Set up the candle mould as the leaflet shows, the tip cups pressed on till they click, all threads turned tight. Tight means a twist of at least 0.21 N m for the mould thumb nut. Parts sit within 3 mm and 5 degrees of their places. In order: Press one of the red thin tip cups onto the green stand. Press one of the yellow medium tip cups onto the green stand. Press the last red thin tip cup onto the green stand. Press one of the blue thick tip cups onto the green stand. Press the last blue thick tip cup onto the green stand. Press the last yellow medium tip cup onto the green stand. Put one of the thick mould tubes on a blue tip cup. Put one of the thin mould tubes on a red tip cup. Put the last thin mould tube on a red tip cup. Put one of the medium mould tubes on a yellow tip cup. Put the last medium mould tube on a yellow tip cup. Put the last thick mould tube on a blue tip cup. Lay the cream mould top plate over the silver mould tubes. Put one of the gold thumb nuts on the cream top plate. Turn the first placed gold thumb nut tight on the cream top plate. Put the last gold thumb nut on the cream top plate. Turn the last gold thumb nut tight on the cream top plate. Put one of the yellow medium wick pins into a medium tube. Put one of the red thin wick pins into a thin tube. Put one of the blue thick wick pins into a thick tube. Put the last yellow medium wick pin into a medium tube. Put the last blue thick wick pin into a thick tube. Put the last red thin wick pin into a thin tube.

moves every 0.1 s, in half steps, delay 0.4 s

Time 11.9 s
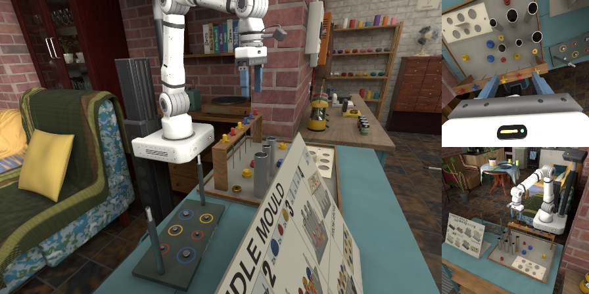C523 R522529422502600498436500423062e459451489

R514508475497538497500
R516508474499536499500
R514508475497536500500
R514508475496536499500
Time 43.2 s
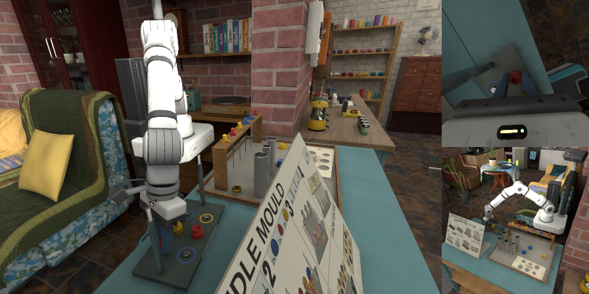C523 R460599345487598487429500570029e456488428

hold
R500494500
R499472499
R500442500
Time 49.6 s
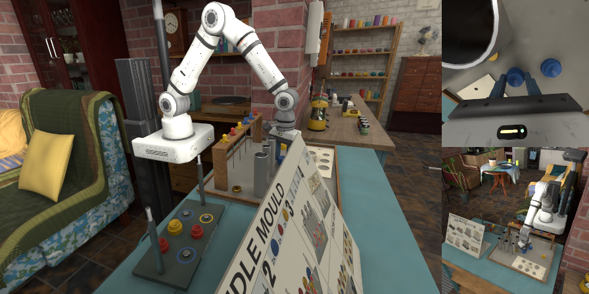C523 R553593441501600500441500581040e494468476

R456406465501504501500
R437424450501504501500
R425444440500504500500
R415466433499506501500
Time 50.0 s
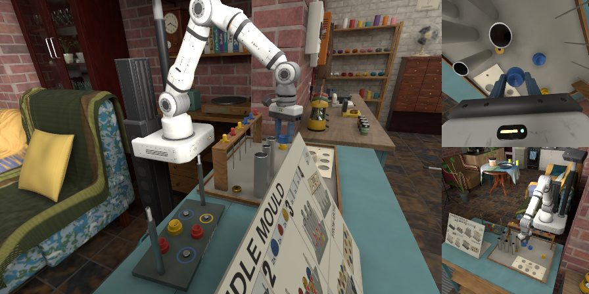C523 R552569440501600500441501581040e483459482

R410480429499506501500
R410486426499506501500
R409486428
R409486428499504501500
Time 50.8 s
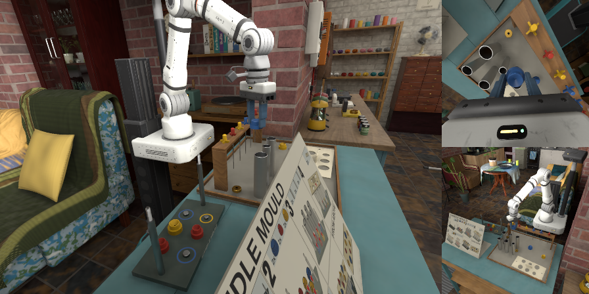C523 R519551414501600500447500585040e464454479

R410486429500506503500
R410488426499506501500
R412494428
R415514430500504500500
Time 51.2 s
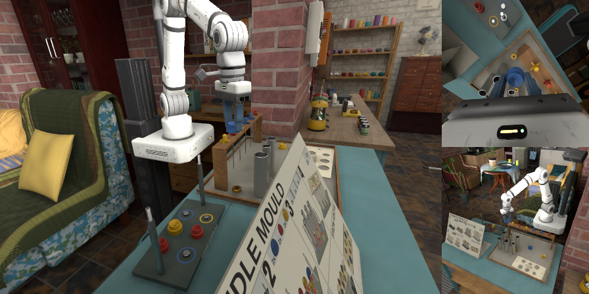C523 R500548399501600500451500587040e459454474

R421538436500506500500
R440570450
R460594466499502501500
R482610484
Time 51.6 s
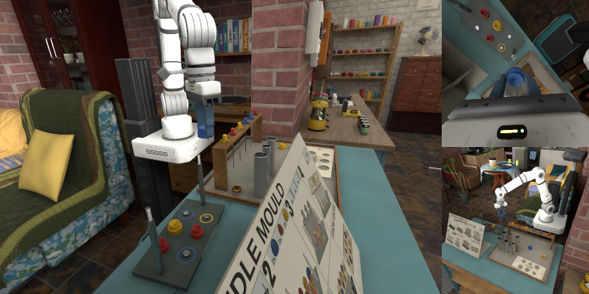C523 R482547384501600500454500589040e455457466

R494614495
R500616500
R500612500
R500596500
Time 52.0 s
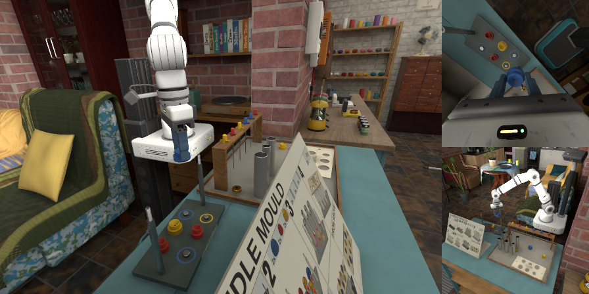C523 R470562374500600501456500590040e453463455

R500570500
R500538500
hold
hold
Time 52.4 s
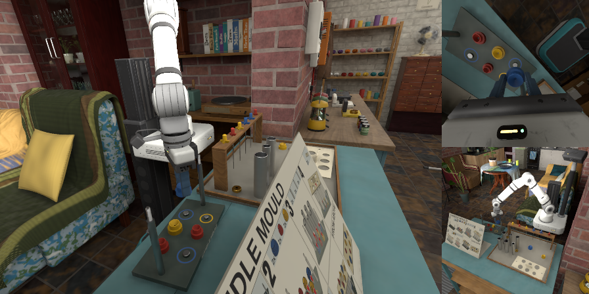C523 R470586374500600501456500590040e455470445

hold
hold
R499508501
R499516501
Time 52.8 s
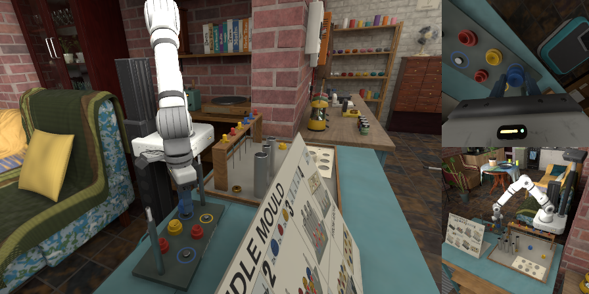C523 R470594374500600500456500590040e456472442

R499520499
R499520499
R500520500
R500520500
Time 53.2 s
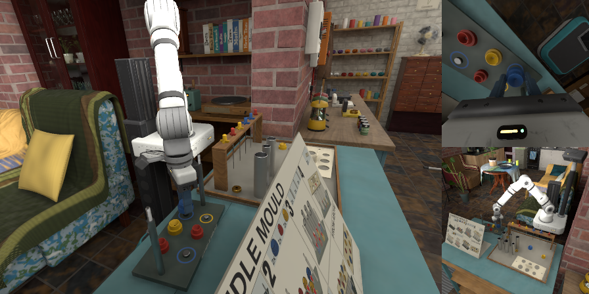C523 R470595374500600500456500590040e456473442

R500520500
R500524500
R501526501
hold
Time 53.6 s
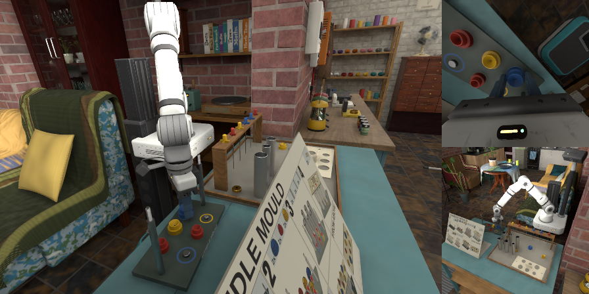C523 R470598374500600500456500590040e456475440

R501524501
hold
R501522501
R501512501
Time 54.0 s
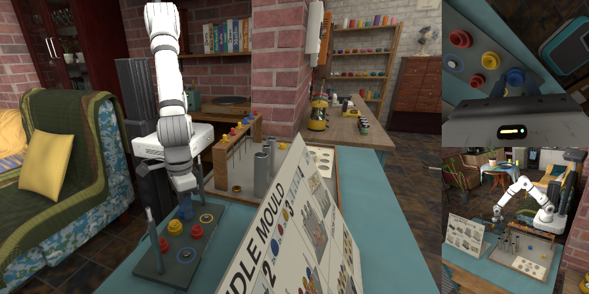C523 R470599374500600499456501590040e456475439

R501502501501500501511
R501500501
hold
R501500501501500499500
R500494500
R499472499
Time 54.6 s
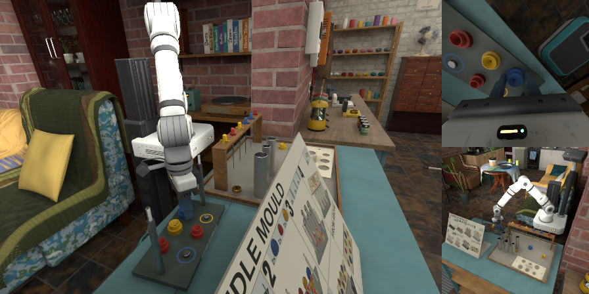C523 R470599374500600499456500590040e456475440

R500446500
R499418501
R499400501
R501390501
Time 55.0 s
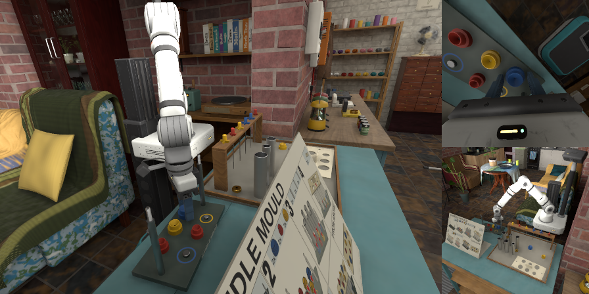C523 R470598374501600500456500590051e456474441

R504388504
R518392513
R531402525500500503500
R553422543
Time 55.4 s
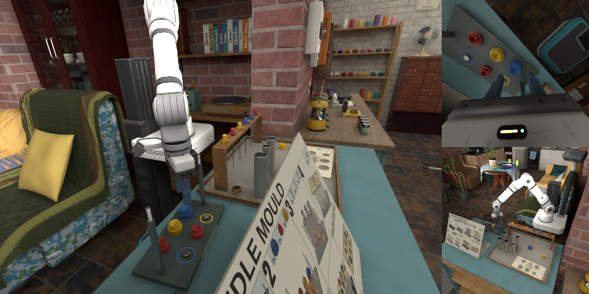C523 R470580374501600500456501590051e454466450

R571444556500500503500
R581470566499500504500
R585490567
R587502568500500503500
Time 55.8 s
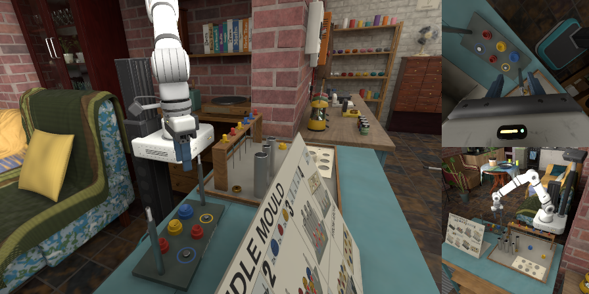C523 R474558378499600499456500590051e455459462

R585504570499500501500
R584504574497500503500
R580502578
R577504579500500503500
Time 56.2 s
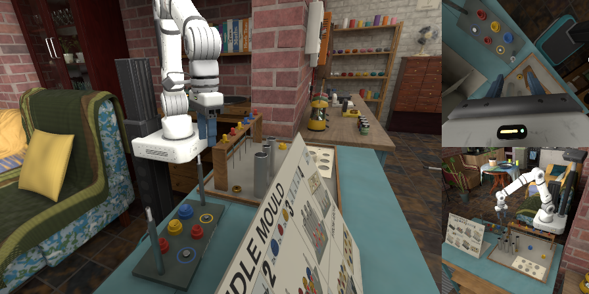C523 R491553391497600498456500590051e459456471

R574504582500500503500
R572504585500500503500
R569504587500500503500
R565504589500500503500
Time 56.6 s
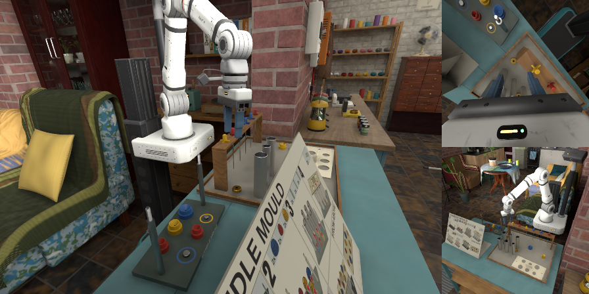C523 R509554407495600497456501590051e464454478

R562504592499500501500
R560504595497500503500
R558508594
R555524591500500503500
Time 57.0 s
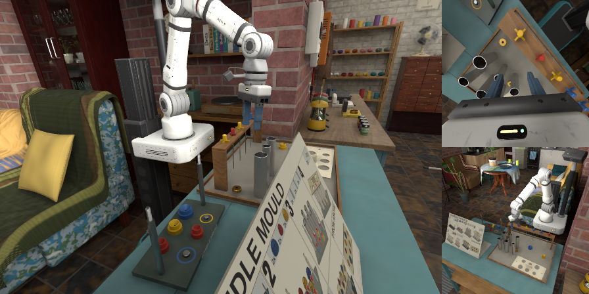C523 R524555425492600496456500590051e468453485

R549544583500500503500
R535570565
R520592546501500501500
R505606521
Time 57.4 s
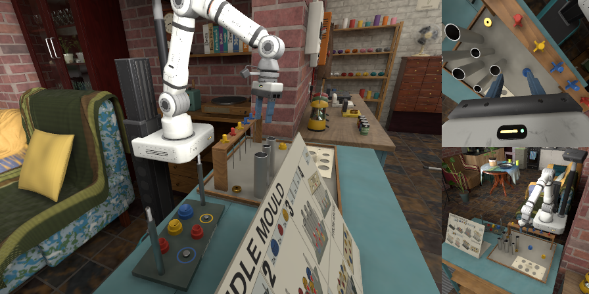C523 R536556445490599494456501590051e472454491

R495608506
R490590496
R491566495
R494536497
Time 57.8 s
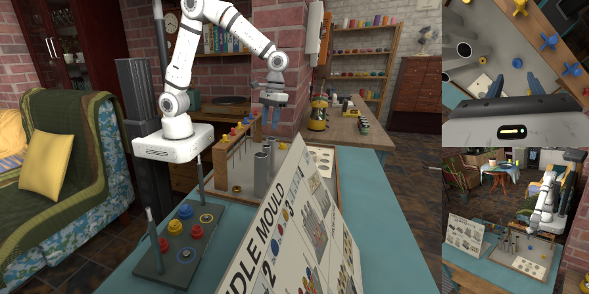C523 R542572457487599494456500590051e483458490

hold
hold
R500500500
R500504500
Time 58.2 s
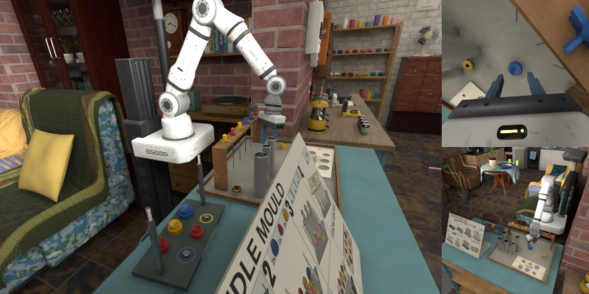C523 R541589457487599494456500590051e490462486

R499516499
R497528497
R497536497
R497538497
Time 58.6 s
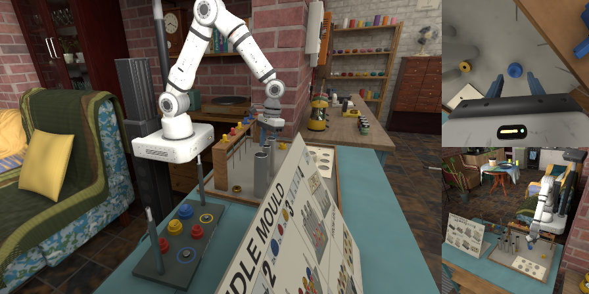C523 R540590457488599494456500590051e491462486

R496532499
R497522497
R499510499
hold
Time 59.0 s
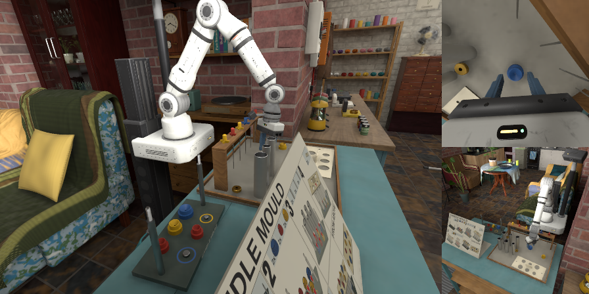C523 R540596456488599494456500590051e495465484

hold
R500500500500500500460
R500500500500500500460
R500500500500500500460
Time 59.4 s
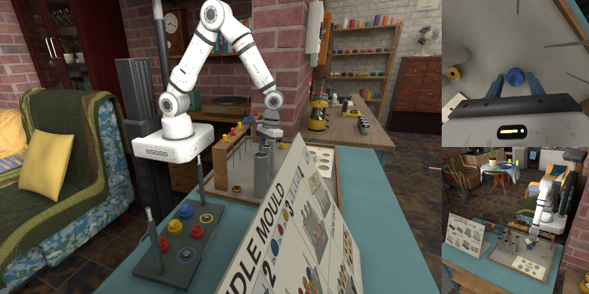C523 R540600456488599494456500590051e496467483

R500498500500500500460
R500498500500500500490
R500500500500500500490
R500500500500500500490
hold
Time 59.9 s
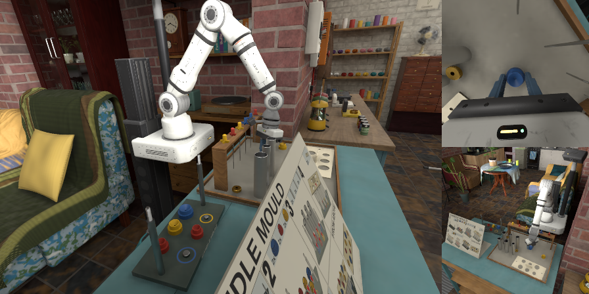C523 R540600456488599494456500590041e496467483

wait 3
R503474503
R507444504
R509412505
R510396507
R510388504
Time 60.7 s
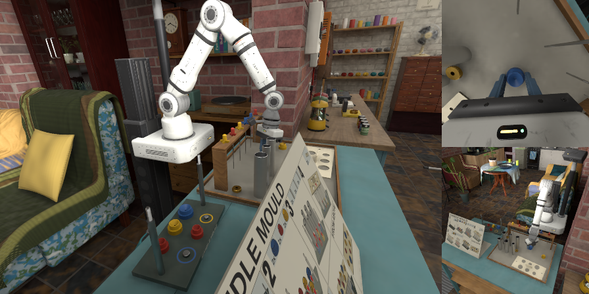C523 R540598456488599494456500590041e495466483

R507388495
R492396473
R476410449
R460440425
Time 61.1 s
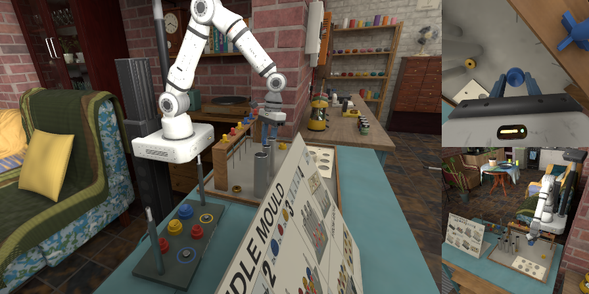C523 R542578457488599494456500590041e484459489

R451468412
R445490403
R442500401
R439506401497500500500
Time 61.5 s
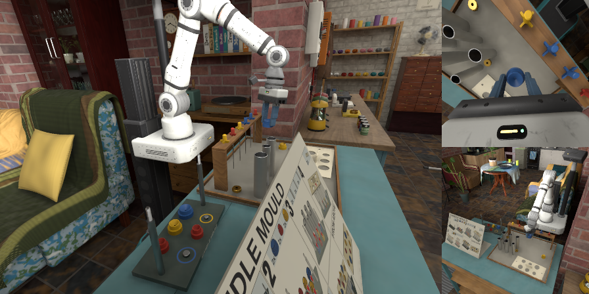C523 R538559448488599495456500590041e474454490

R440506402
R440506402
R442506401
R440506399
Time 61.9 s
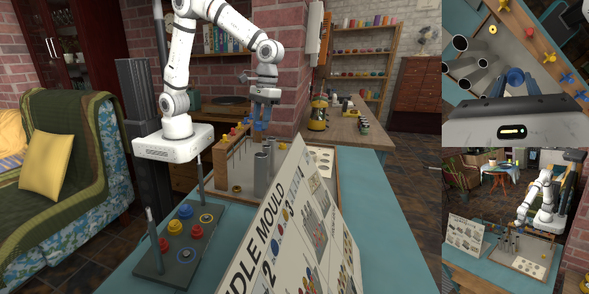C523 R526559427488599495457500590041e471455483

R440504402
R440506402
R442506401
R442506401
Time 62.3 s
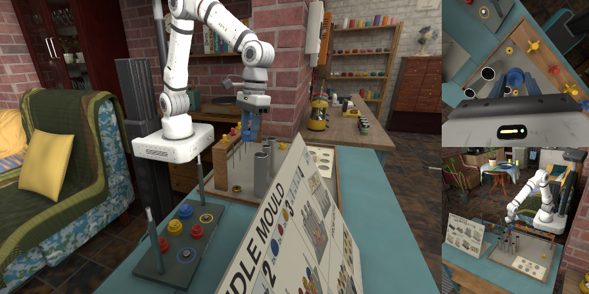C523 R514560407488599494456500590041e469457474

R440504402
R440506402
R442506401
R442506401
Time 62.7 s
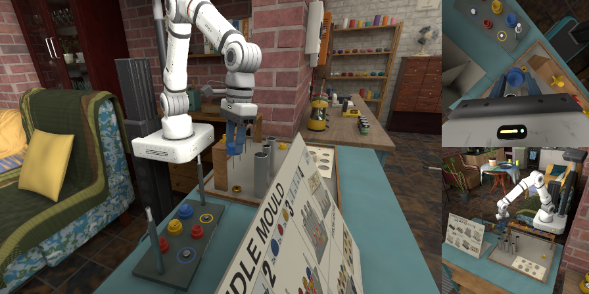C523 R501561386488599494456500590041e467462463

R440508402
R440518405
R445532409
R454556423
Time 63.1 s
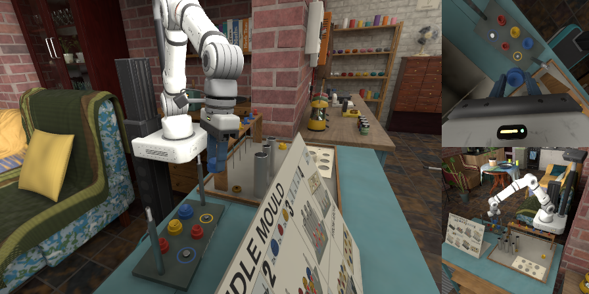C523 R489562365488599494456500590041e465469449

R463580437
R477600460
R489606479
R498592493
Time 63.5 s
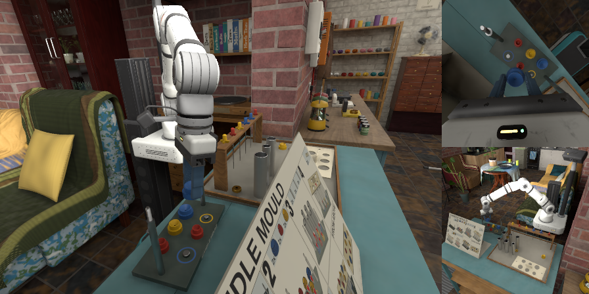C523 R478569347488599494457500590041e462481435

R500570497
R500538500
R500514503
hold
